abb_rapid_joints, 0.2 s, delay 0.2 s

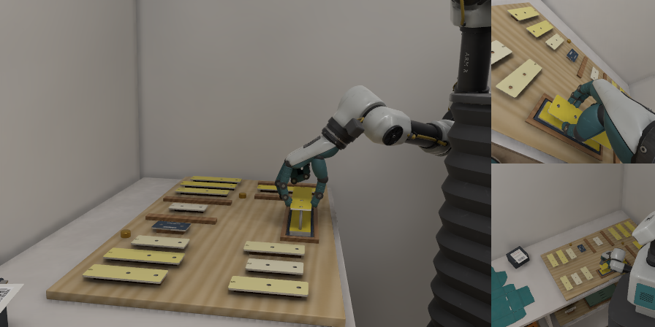R joints -23 9 124 -19 -74 45, 304 -330 84, 0 -4 -100, 78 -62 2, 37, tips 15 21 124, 24 72 125, 6 72 125, -10 43 56, -22 42 51. Torso joints 443. Base. Camera 867 391 341, -50 -84 -20, -86 51 2
MoveAbsJ [-22.7,9.5,123.9,-18.9,-73.9,44.7], vmax, fine, tool0;
g_MoveTo 36.5;
Set_thumb [15.3,20.9,124.2];
Set_index [23.9,72.4,125.4];
Set_middle [6.4,72.4,125.4];
Set_ring [-10.5,42.5,56.0];
Set_little [-22.1,42.2,50.8];
Set_torso [442.5];
Set_base [0.0,0.0,0.0];

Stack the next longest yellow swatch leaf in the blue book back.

MoveAbsJ [-22.9,9.1,123.0,-19.2,-72.8,44.9], vmax, fine, tool0;
g_MoveTo 22.0;
Set_thumb [17.0,43.1,118.5];
Set_index [22.7,62.0,123.2];
Set_middle [5.7,62.0,122.2];
Set_ring [-10.2,42.3,56.1];
Set_little [-21.5,41.8,51.1];
